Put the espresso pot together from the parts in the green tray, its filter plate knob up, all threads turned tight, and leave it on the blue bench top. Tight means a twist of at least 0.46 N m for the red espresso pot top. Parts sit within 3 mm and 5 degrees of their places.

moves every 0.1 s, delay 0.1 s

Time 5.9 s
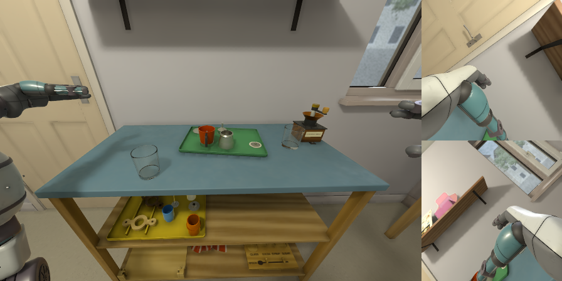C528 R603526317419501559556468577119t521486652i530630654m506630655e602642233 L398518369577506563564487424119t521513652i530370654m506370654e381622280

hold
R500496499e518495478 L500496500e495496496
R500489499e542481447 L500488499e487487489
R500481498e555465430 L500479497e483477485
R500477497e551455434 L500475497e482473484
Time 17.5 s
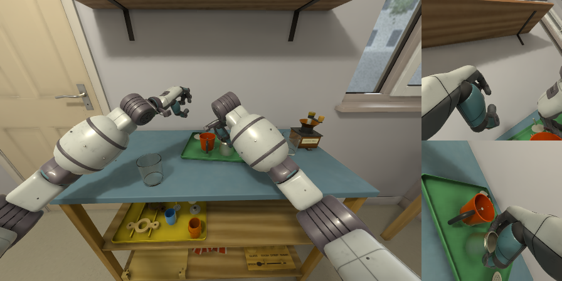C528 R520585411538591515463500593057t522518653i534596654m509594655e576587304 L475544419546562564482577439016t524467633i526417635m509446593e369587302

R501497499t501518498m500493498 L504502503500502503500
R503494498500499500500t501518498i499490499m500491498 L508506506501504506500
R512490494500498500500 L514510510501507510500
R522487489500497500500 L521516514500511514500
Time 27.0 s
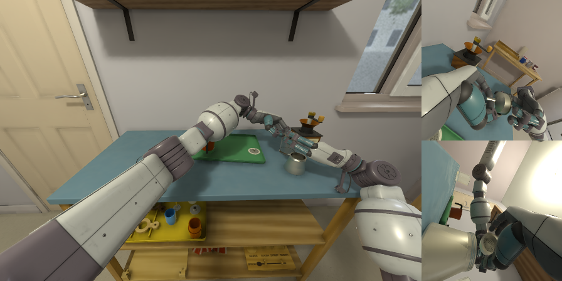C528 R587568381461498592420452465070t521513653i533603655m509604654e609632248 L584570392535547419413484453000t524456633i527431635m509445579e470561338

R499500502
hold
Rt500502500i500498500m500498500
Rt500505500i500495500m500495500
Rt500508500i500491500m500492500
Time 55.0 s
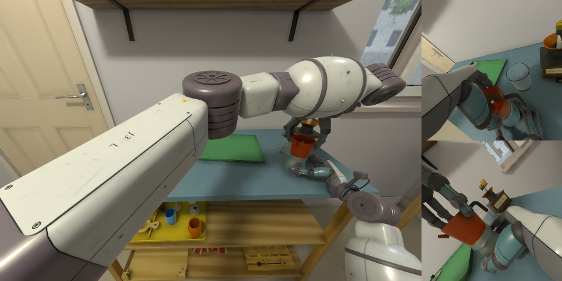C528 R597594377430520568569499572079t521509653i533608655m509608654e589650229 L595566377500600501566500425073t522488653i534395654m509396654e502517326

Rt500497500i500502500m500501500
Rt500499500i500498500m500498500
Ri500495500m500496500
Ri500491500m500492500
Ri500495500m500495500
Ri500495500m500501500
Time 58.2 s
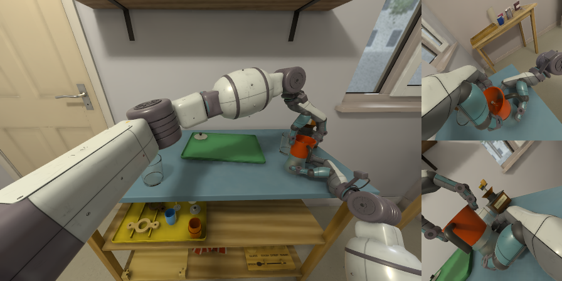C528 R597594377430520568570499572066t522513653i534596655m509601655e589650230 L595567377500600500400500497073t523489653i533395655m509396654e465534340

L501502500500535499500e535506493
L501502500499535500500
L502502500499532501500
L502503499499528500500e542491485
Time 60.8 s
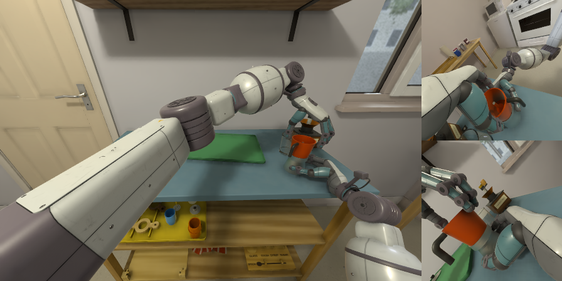C528 R597594377430520568569499572066t522513653i534596655m509601655e588650229 L595564377499600499416500555089t521497653i533387655m509388655e485531335

L499489500500459500500e450484510
L500493500500458499500e457480507
L500496500501460498500e465476503
L500500499500461499500e476472499
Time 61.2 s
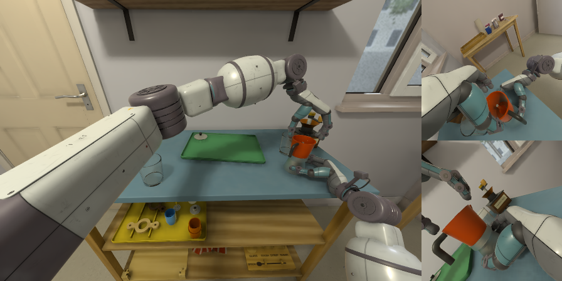C528 R597594377430520568569499572066t522513653i534596655m509601655e589650229 L595559377499600499400499502089t521497653i533387655m509388655e467524339

L500498499500461499500
L500500499501461500500e495464492
L500500499501461500500
L501500499501460500500
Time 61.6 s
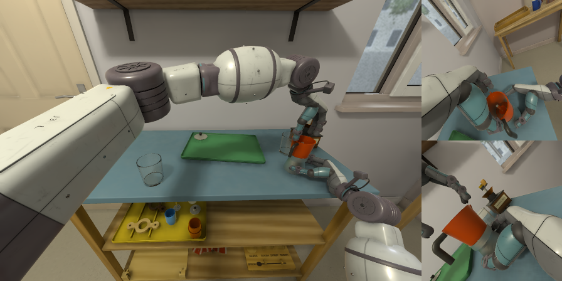C528 R597594377430520568569499572066t522513653i534596655m509601655e589650229 L595559377500600499414499448089t521497653i533387655m509388655e461511337

L501500500501457500500
L501499500501455501500
L501499499501454501500
L501500499501453501500e546486482
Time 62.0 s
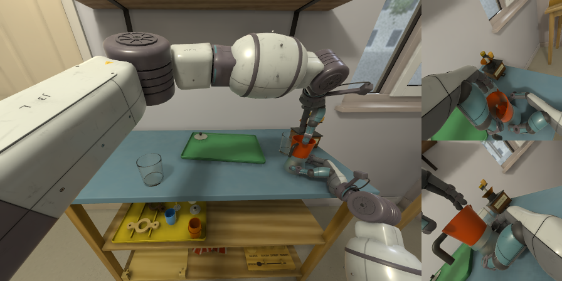C528 R597594377430520568569499572066t522513653i534596655m509601655e589650230 L595559377501600499459499409089t521497653i533387655m509388655e469500332

L501503499501453501500e550499484
L501506499501453502500e552523490
L500513499500456502500e550542496
L500520500500462502500e544543495
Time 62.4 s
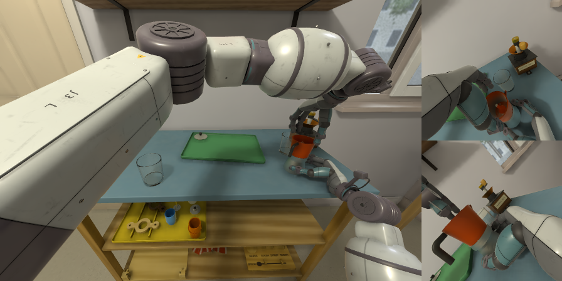C528 R597594377430520568569499572066t522513653i534596655m509601655e588650230 L595559377501600500525500403089t521497653i533387655m509388655e487501328

L500520500500471502500e535527491
L500515498500480502500t500499500e526515491
L500507498500489502500t500495500i500503500m500504500
Lt500492500i500507500m500507500
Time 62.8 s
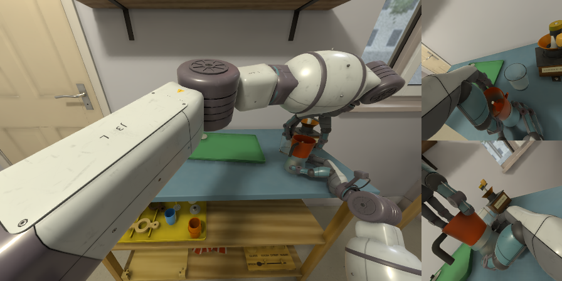C528 R596594377430520568569499572066t522513653i534596655m509601655e588650230 L595566377501600500564500423089t521497653i533387655m509388655e501513325

Lt500494500i500510500m500510500
Lt500495500i501504500m500505500
Lt500496500i500499500m500500499
Lt500491500i500503500m500504499
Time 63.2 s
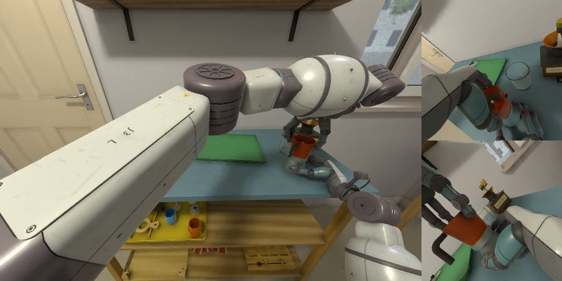C528 R597594377430520568569499572066t522513653i534596655m509601655e589650229 L595567377499600500567500425076t522490653i534394655m509395655e503514324

Lt501478499i499512500m500512498
Lt502465495i499519499m500519497
L500500500500503500500
L500500500500507500500i499518498m500518496
L500500501500514500500t502469496i498517499m500517497
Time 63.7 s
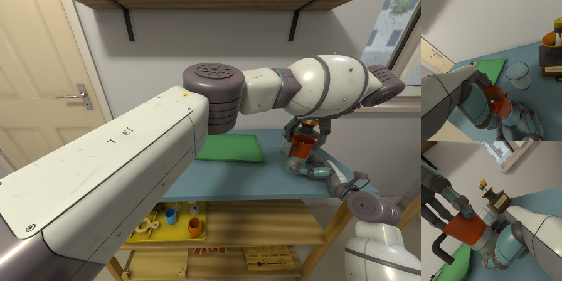C528 R597594377430520568570499572066t522513653i534596655m509601655e588650229 L595567377499600500564500423071t522487653i534395655m509396654e502514325

L500500501500521499500t501472496i498515498m500515497
L500500501500528499500t501475497i498513499m500514498e467494514
L500500501500532499500t501477497i499512499m500512498
L500500501500534499500t502479498i499511500
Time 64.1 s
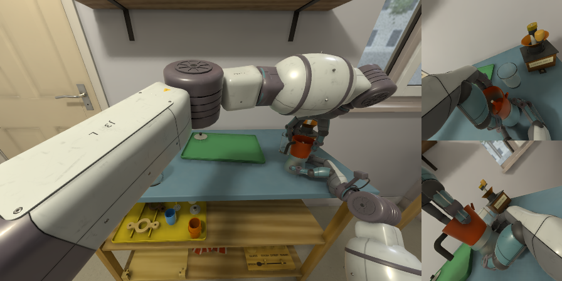C528 R597594377430520568570499572066t522513653i534596655m509601655e588650229 L595568377499600500536500407072t521488653i534395655m509396654e493513329

L500500501500535499500t502479498m500511498e462500514
L500500501500535499500t502480498i499510499
L500500500500535499500i499510499
Rt500529496i498486498m500483496 L500500501500535499500e467510511
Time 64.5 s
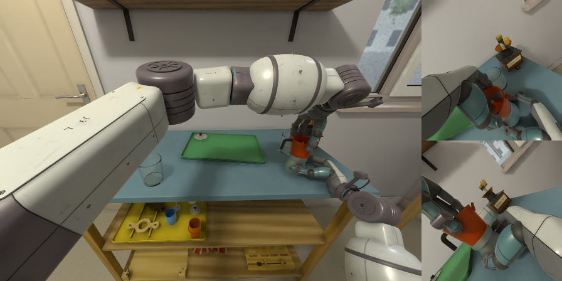C528 R597594377430520568570499572066t522513653i534596655m509601655e588650230 L595568377499600500487500401072t521488653i534396655m509396654e478513334

L500500501500535499500m500510499
L500500501499535499500e471514508
L500500501499535498500
L501500501499534498500
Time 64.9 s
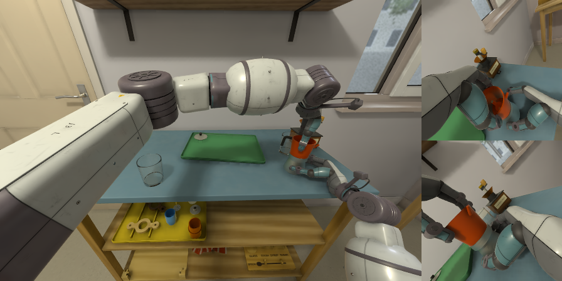C528 R597594377430520568570499572066t522513653i533596655m509601655e588650229 L595568377499600500440499420072t522488653i534396654m509396654e465517338

Re501500500 L501499501499532499500e489519505
L501500501500532499500
L501500500500534499500
L500500500499535499500
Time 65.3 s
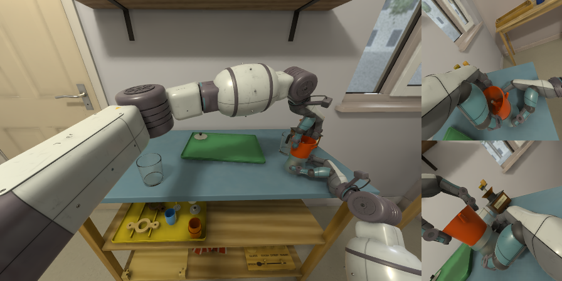C528 R597594377430520568570499572066t522513653i533596655m509601655e589650229 L595568377499600500410500457072t522488653i534396654m509397655e460525340

L501500500499535499500e514520500
L501500500499535499500t501481499i499509500
L501500499500535500500
L501500499500535500500
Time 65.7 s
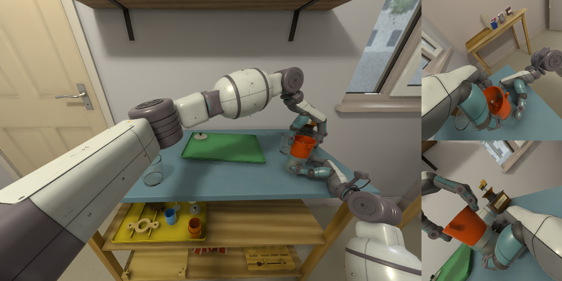C528 R597594377430520568570499572066t522513653i533596655m509601655e589650229 L595568377500600500400500506072t522488653i534396655m509397655e466534340

L501500499499535500500t501479498
L501500499499533500500e543497487
L501500499499530500500
L501500498500523500500e536488487
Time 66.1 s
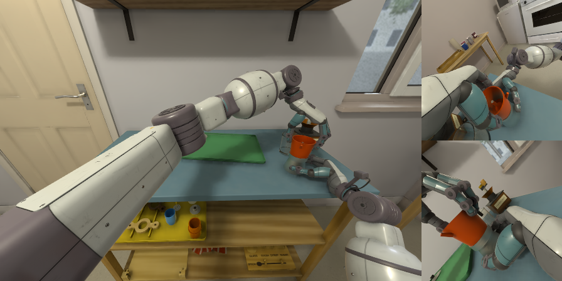C528 R597594377430520568570499572066t522513653i533596655m509601655e589650229 L595568377501600500415501552072t522488653i534396655m509397655e481537337

L501500498500515501500
L500500499500508501500e515490493
hold
hold
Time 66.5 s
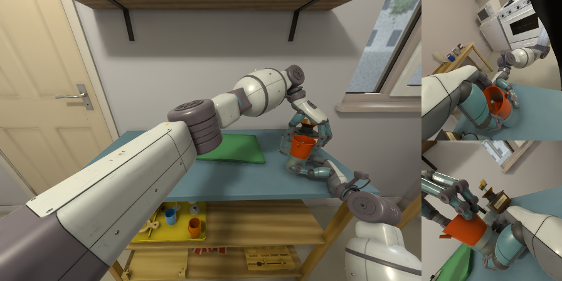C528 R597594377430520568570499572066t522513653i533596655m509601655e589650229 L595568377500600500426500568072t522489653i534396655m509397655e492533333

hold
Lt501486500i499506500m500506499
Lt500497500i500501500m500502500
Lt500501500i500499500m500499500
hold
Lt501500500i500499500m500499500
Lt501500500i500499500m500499500
Lt500503500i500496500m500496500
Lt500505500i500495500m500493500
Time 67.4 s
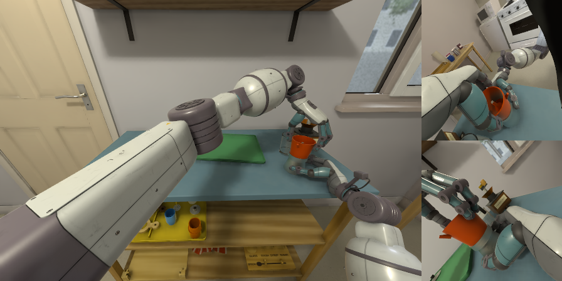C528 R597594377430520568569499572066t522513653i533596655m509601655e589650229 L595568377500600500426500568077t522492653i534394655m509395655e493532332

Lt500504500m500495500
Lt500501500i500499500
L500499501500498500500t500501500i500498500m500498500
L500495501500494500500t500501500i500498500e490496504
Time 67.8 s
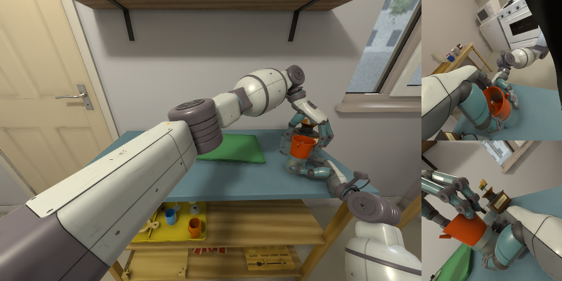C528 R597594377430520568569499572066t522513653i533596655m509601655e589650229 L595568377500600500426500567086t522495653i534390655m509389655e493532332

L500490500500487500500e479493509
L499484500500478500500t500501500e463491512
L499482500500469500500e455491514
L499484501500462499500e449486513
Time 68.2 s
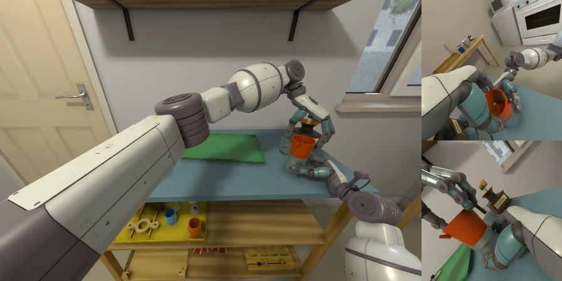C528 R597594377430520568569499572066t522513653i533596655m509601655e589650229 L595563377499600500412499548089t521497653i534388655m509388655e484530335

L499489500500459499500e453481510
L499494500500459499500e459478506
L500497499500460499500e469473501
L500500499500461499500
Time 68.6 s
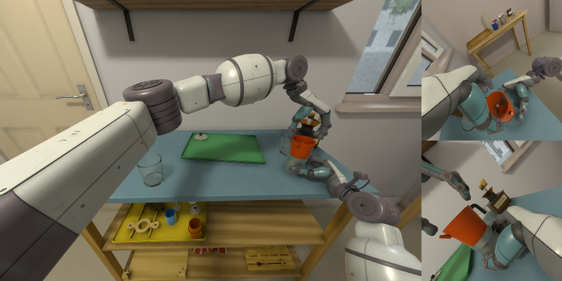C528 R597595377430520568569499572066t522513653i533596655m509601655e589650229 L595559377499600499400499492089t521497653i534388655m509388655e467522339

L500500499501461499500e487462493
L501499500501461499500
L501500499501460500500
L501501499501459500500
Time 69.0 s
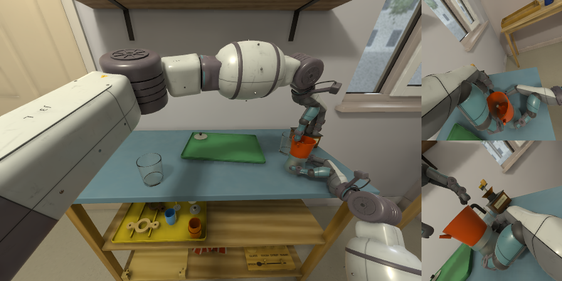C528 R597594377430520568569499572066t522513653i533596655m509601655e589650230 L595559377500600499420500440089t521497653i534388655m509388655e461507336

L501500499501457500500
L500500499501455501500
L501499500501454501500
L501500500501453501500e548487481
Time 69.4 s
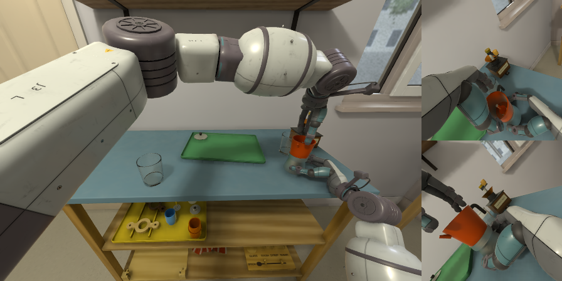C528 R597594377430520568569499572066t522513653i533596655m509601655e589650229 L595559377501600499471500404089t521497653i534388655m509388655e470496331

L501504499500453502500e551504485
L501508499500454502500e551529493
L501516499500458502500e547545498
L500521500500463502500e542540495
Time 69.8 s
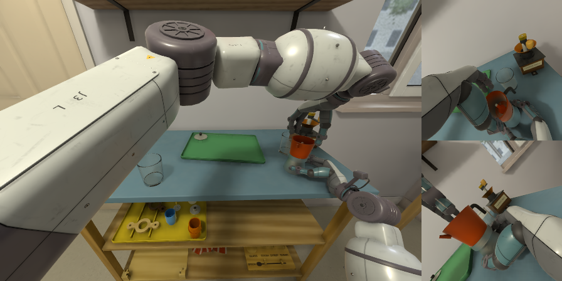C528 R596594377430520568569499572066t522513653i533596655m509601655e589650230 L595561377501600500536499407089t521497653i534388655m509388655e488499326

L500519499500473502500e532525492
L500513498500482502500t500498500m500501500
L500507499500491502500t500494500i500504500m500505500
L500503500500497501500t500491500i500507499m500508499
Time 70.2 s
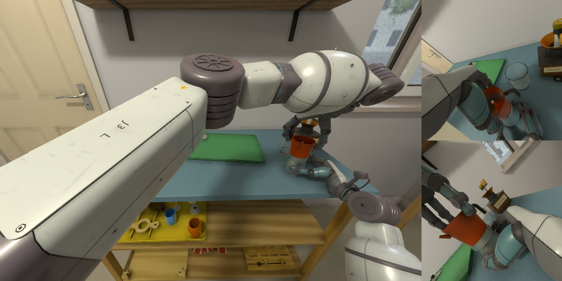C528 R597594377430520568569499572066t521513653i533596655m509601655e589650230 L595567377500600500566500425088t522496653i534388655m509388655e501511324

Lt500494500i500510499m500505499
Lt500495500i500504500m501505500
Lt500496500i500502500m500502500
Lt501481499i499509500m500509499
Lt501468496i499516499m499515497
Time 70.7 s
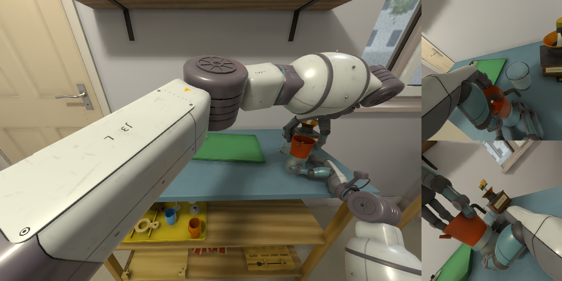C528 R597594377430520568569500572066t522513653i533596655m509601655e589650229 L595568377500600500566500425074t522489653i534395654m509395654e503511324

Lt502464495i498518499m500517497
L500500500500503500500t502466495i499518499m500517497
L500500500500508500500t501470496i499517499m500516498
L500500500500516500500t501473497i499515499m500514498
L500500500500523500500t501475497i498513499m500513498e474505515
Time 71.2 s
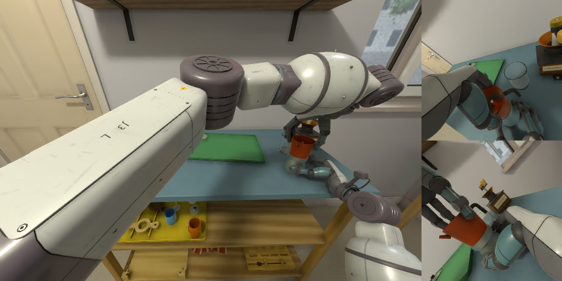C528 R597594377430520568570500572066t522513653i533596655m509601655e589650229 L595568377499600500561500420072t522488653i534396655m509396654e501511324

L500500501500529499500t501477498i499512499m500512498
L500500502500533499500t501479498m500511498
L499500501500535499500t501480498i499511499m500510498
L500500500500535499500
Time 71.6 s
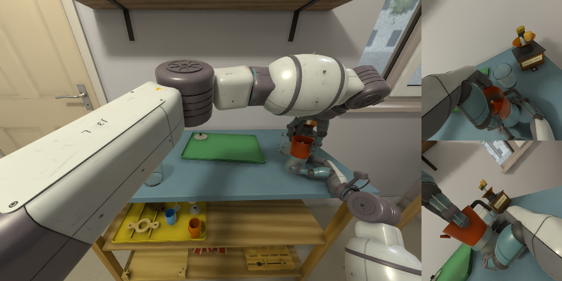C528 R597594377430520568570500572066t522513653i533596655m509601655e589650229 L595568377499600500522500402072t521488653i534396654m509396654e488512331

L500500501500535499500i499510500e462502512
L500499501500535499500
L500499501500535499500
L500500501499535499500
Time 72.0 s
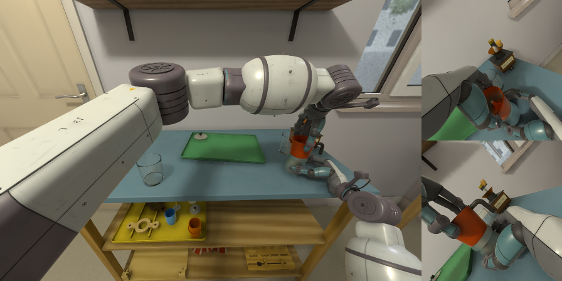C528 R597594377430520568570499572066t522513653i533596655m509601655e589650230 L595568377499600500471500404073t521489653i534396655m509396654e473513336

L500500502499535499500e475514508
L500500501499534499500
L501500501499533499500
L500500501499532499500t501478498i499511499
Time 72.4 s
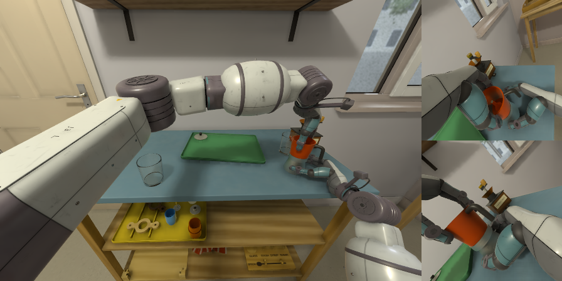C528 R597594377430520568570500572066t522513653i533596655m509601655e589650229 L595568377499600500429499430073t522489653i534396655m509396654e463520339

L501500501499533499500e494520503
L501500501499534499500
L501500501499535499500
L501500500499535499500e516516500
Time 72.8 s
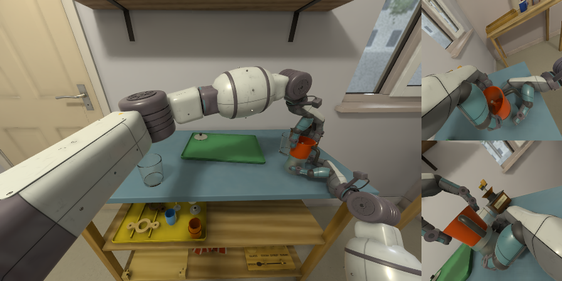C528 R597595377430520568570500572066t522513653i533596655m509601655e589650229 L595569377499600500404499471072t522489653i534396654m509396654e461529340

L501500500499535499500
L501500500499535500500
L502500500499535500500t501479499e537508492
Rt500530496i500486498m499483496 L502500499499535500500
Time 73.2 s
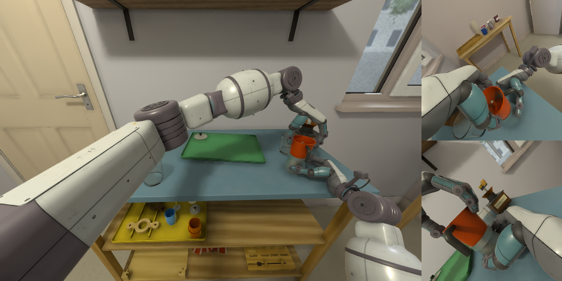C528 R597594377430520568570499572066t522513653i533596655m509601655e589650229 L595568377500600500402500521072t522489653i534396654m509396654e469535340

L501500499499532500500
L501501498499528500500t501478498e542493486
L501500499499521500500t501477498m500510499
L501500499500514500500e524488490
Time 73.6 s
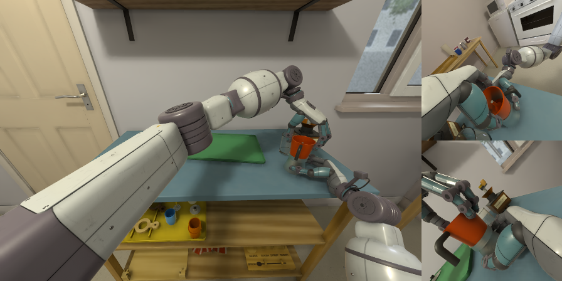C528 R597594377430520568570500572066t522513653i534596655m509601655e588650229 L595568377500600500420500560072t522489653i534396654m509396654e486535335

L501500499499507500500
hold
hold
Lt501482499i499509500m500508499
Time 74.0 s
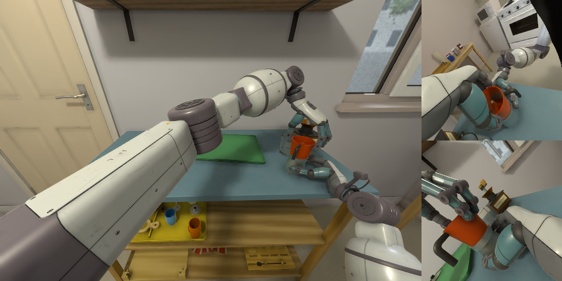C528 R597595377430520568570500572066t522513653i534596655m509601655e589650229 L595568377500600500426500567072t522489653i534396655m509396655e492532332

Lt500493500i500503500m500503500
Lt500501500i500499500m500499500
hold
Li500499500m500499500
Lt500499500i500499500m500499500
Lt500502500i500497500m500497500
Lt500504500i500495500m500495500
Lt500504500
Lt499502500i499498500
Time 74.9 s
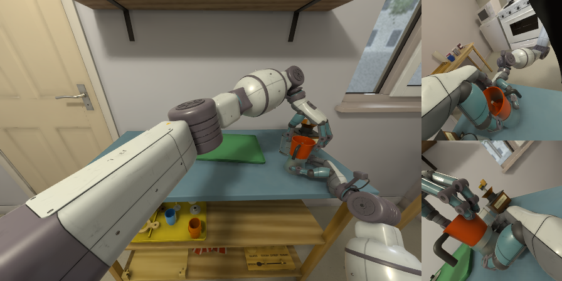C528 R597595377430520568569500572066t522513653i534596655m509601655e589650229 L595568377500600499426501567081t522493653i534392655m509392655e493532332

Li499499500
L500496500500496500500t500502500i499497500m500497500
L500492500500490500500e481493507
L499486501500480500500t500501500i500498500
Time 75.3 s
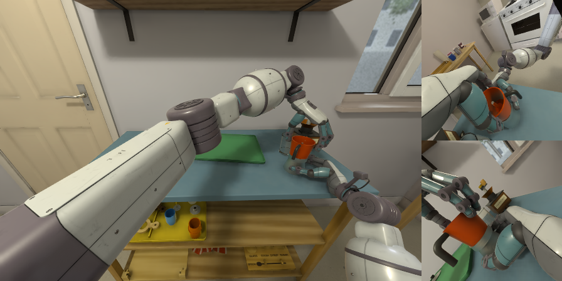C528 R597595377430520568569500572066t522512653i534596655m509601655e588650229 L595567377500600499423500564088t521496653i533388655m509388655e492532333

L499482501500471500500
L499482501500464500500
Re500500499 L499487500500460500500e450480510
L500493499500458499500e456474506
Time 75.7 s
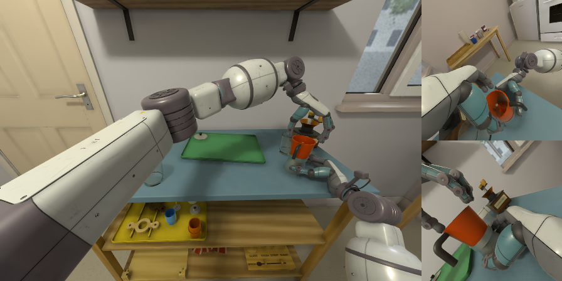C528 R597594377430520568569500572066t522513653i534596655m509601655e589650229 L595560377499600499404499526089t522497653i533387655m509387655e477527337

L500497499501459499500e463470501
L500499499501461499500
L500500499500462499500e485465494
L500499500500462499500
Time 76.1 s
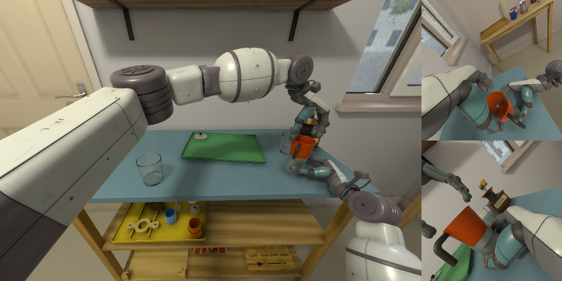C528 R597594377430520568569500572066t522513653i534596655m509601655e589650229 L595559377499600499405499469089t522497653i533387655m509387655e462515338

L500500499501462500500e504460487
L501501499501462500500
L501500499501460500500e520474487
L500500500501456500500
